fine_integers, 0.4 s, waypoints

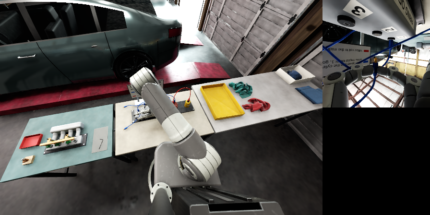R 528 284 880, 52 81 -27, -84 54 -2, 7, tips 0 -18 157, 30 126 156, 0 12 158, -30 125 156. Base. Camera 9 155 1653, 54 -2 -84, -3 -100 0
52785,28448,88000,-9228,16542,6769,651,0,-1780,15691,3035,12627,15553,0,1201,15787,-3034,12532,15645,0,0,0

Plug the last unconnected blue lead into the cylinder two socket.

52818,28416,87993,-9215,16546,6743,0,0,-523,14938,3034,12650,15554,0,-714,14558,-3034,12516,15664,-14,0,4
